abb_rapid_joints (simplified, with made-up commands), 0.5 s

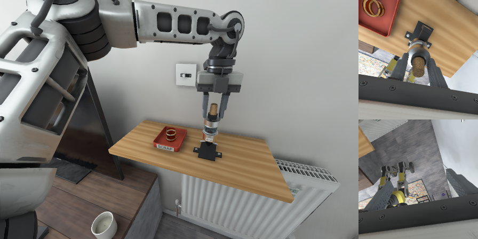R joints -4 146 18 67 142 -115 1, 341 -390 1299, 0 0 -100, 0 -100 0, 110. L joints 135 20 -120 79 -48 89 71, 467 110 1113, 0 0 -100, 40 -92 0, 39. Torso joints 369. Base. Head 28 28. Camera 120 43 1270, 78 42 -47, 47 -88 0
T_ROB_R: MoveAbsJ [-4.1,146.0,18.3,66.8,142.4,-115.1,1.2], v10, fine, tool0;
T_ROB_R: g_MoveTo 110.0;
T_ROB_L: MoveAbsJ [134.6,20.4,-120.5,79.4,-47.6,88.7,70.6], v10, fine, tool0;
T_ROB_L: g_MoveTo 39.5;
Set_torso [369.0];
Set_base [0.0,0.0,0.0];
Set_head [28.2,27.9];

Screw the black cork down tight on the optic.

T_ROB_R: MoveAbsJ [-4.1,146.0,18.3,66.6,142.4,-115.2,1.1], v10, fine, tool0;
T_ROB_L: MoveAbsJ [138.4,18.1,-126.7,79.4,-42.4,85.7,128.7], v50, fine, tool0;
Set_base [-0.2,0.0,0.0];
Set_head [28.0,27.9];
